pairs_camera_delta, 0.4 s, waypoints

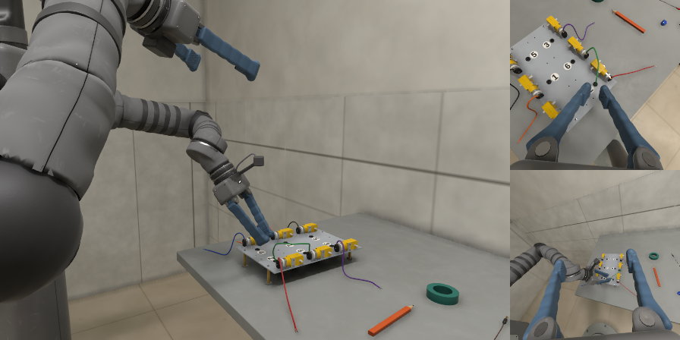R -60 -185 635, 51 21 83, 79 26 -55, 124. L 21 157 856, 55 84 -2, -35 21 -91, 18. Camera 402, 0 -99 -17

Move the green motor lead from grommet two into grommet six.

L: position x=+22 y=+28 z=-2 rotation rx=+0.0 ry=+0.4 rz=+0.1
